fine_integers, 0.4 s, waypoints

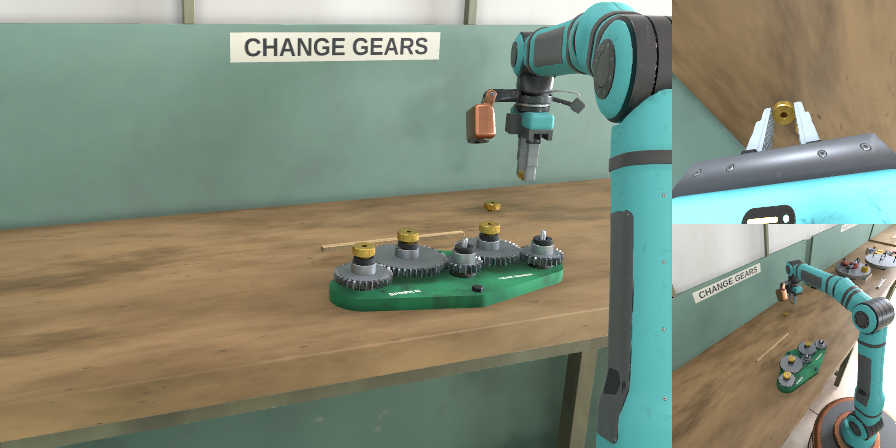R 691 -384 71, 0 0 -100, -92 40 0, 29. Base. Camera -344 660 408, 82 -49 -30, -51 -86 2
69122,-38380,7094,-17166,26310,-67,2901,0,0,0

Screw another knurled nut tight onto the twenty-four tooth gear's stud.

55191,-26482,8869,-13894,28168,-9,146,9,9,-1
